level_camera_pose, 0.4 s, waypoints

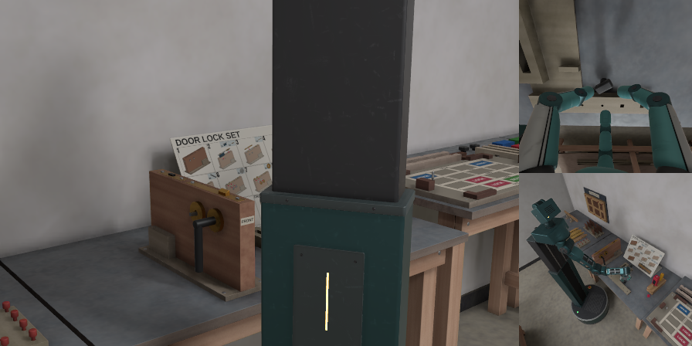R 210 503 1659, 0 100 0, 99 0 17, 42, tips 0 -29 152, 26 15 152, -25 15 152. Base. Camera 592, 0 23 97, 100 0 0
R553626665500600500599500517042t500500500i500500500m500500500 B500500500

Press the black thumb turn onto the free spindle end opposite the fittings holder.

R553630665500600500599500517043
